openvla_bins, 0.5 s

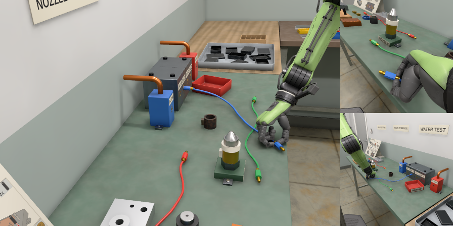R 311 102 1010, 14 99 8, -98 15 -16, 0, tips 18 35 106, 19 56 107, 7 44 72, -10 40 64. Base. Camera 1417, -5 -89 -45

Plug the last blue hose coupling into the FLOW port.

128 128 128 128 128 128 0 127 125 130 127 130 130 128 128 125 128 128 124 128 128 128
